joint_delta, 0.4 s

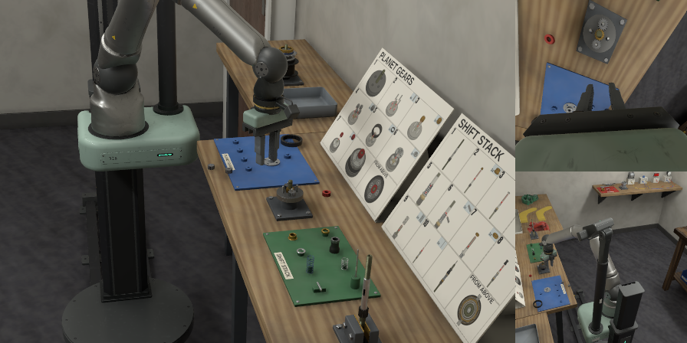R joints -19 30 23 95 -13 58 19, 470 315 90, 0 0 -100, 46 -89 0, 28. Torso joints 516. Base. Camera 2030 -78 865, -87 21 -45, 22 98 3

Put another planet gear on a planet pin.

R578442584635478438207500 B500500500
